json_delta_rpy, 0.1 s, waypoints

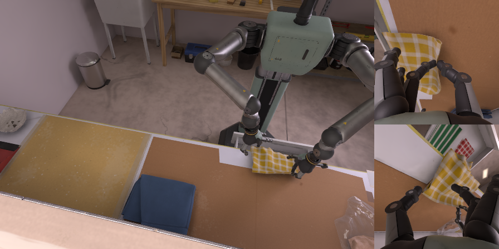R 540 -100 954, -1 25 -97, -70 69 18, 61, tips 0 -40 145, 23 103 129, 0 38 146, -23 100 131. L 600 118 913, -3 -16 -99, 100 2 -4, 0, tips 0 9 146, 23 -77 145, 0 -6 148, -23 -78 145. Base. Camera 1230 -285 1979, -59 -14 -79, -23 97 1

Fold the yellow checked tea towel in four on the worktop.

{"right": {"position": {"x": -6.7, "y": -2.1, "z": -0.5}, "rotation": {"roll": 1.5, "pitch": 0.5, "yaw": -3.6}, "thumb": {"thumb_x": 0.0, "thumb_y": -0.4, "thumb_z": 0.0}, "index": {"index_x": 0.0, "index_y": 0.3, "index_z": 0.1}, "middle": {"middle_x": 0.0, "middle_y": 0.2, "middle_z": 0.0}, "ring": {"ring_x": 0.0, "ring_y": 2.6, "ring_z": -2.6}}, "left": {"position": {"x": 0.7, "y": 0.0, "z": -0.2}, "rotation": {"roll": -0.8, "pitch": 0.2, "yaw": 0.0}, "thumb": {"thumb_x": 0.0, "thumb_y": -26.4, "thumb_z": -16.2}, "index": {"index_x": 0.0, "index_y": -0.2, "index_z": -0.5}, "middle": {"middle_x": 0.0, "middle_y": 39.8, "middle_z": -27.8}, "ring": {"ring_x": 0.0, "ring_y": 0.4, "ring_z": 0.2}}, "base": {"forward": -0.2, "left": 0.3, "turn_left": 0.0}}
